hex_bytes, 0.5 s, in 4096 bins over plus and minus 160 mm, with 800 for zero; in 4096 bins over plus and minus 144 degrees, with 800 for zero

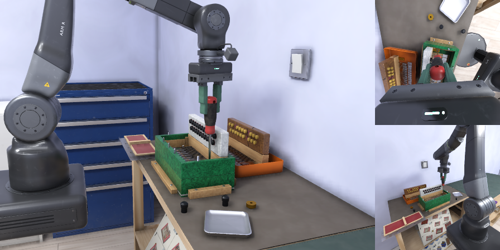R 62 158 862, 1 100 1, -82 1 -57, 31. Base. Camera 387, 0 23 97, 100 -1 0

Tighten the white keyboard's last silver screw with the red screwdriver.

8057F18018007FD931CBD800800800
